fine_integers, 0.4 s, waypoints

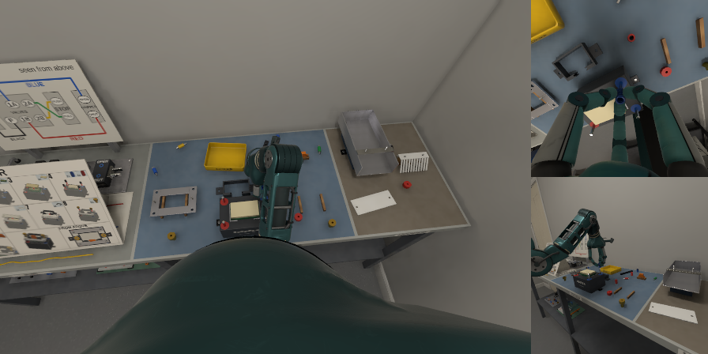R 449 -60 998, 2 0 -100, -88 -48 -1, 11, tips 0 -13 152, 13 8 153, -12 7 153. Base. Camera 98 -11 1648, 51 -8 -86, -16 -99 0
44891,-6026,99839,-26979,15975,-240,1143,0,-1342,15227,1301,751,15253,-1178,680,15256,0,0,0

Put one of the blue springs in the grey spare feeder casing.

44392,-5799,98806,-26988,15981,-220,0,0,-889,15018,681,440,14982,-440,316,14856,-43,0,-3
